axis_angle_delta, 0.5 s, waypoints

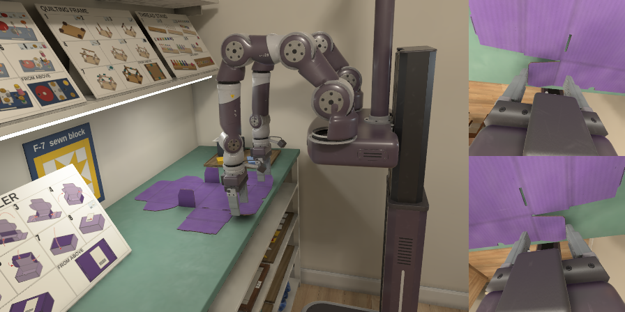R 355 -98 40, -5 7 -100, 0 -100 -7, 74. L 356 184 42, -3 -7 -100, 1 -100 7, 74. Base. Camera -45 1172 561, 36 -88 -31, -93 -36 -8

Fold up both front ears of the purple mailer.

right position: 0.2 3.3 3.3; rotation: 1.00 0.02 0.04 5.5; gripper: 5.4
left position: -0.1 -3.3 3.2; rotation: -0.99 0.11 -0.07 5.4; gripper: 5.4
base: 0.0 0.0 0.0
